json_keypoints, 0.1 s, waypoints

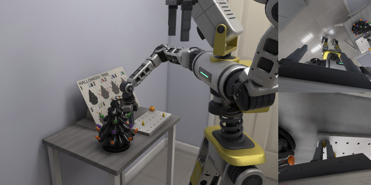R 344 -391 38, -12 5 -99, -37 -93 0, 12. L 280 195 591, 0 0 -100, 0 -100 0, 110. Base. Camera 480 864 669, -13 -93 -34, -99 14 0
{"right": {"points": [357.9, -397.3, 156.9, 349.6, -376.6, 37.9, 337.9, -406.4, 37.9]}, "left": {"points": [280.3, 194.9, 710.6, 280.4, 129.9, 590.6, 280.4, 259.9, 590.6]}, "base": [0.0, 0.0, 0.000]}

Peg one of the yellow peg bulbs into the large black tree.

{"right": {"points": [357.3, -397.8, 167.0, 347.3, -382.3, 48.0, 340.0, -400.9, 47.9]}, "left": {"points": [280.2, 194.5, 710.1, 280.3, 129.4, 590.1, 280.3, 259.4, 590.1]}, "base": [-0.5, -0.1, 0.000]}
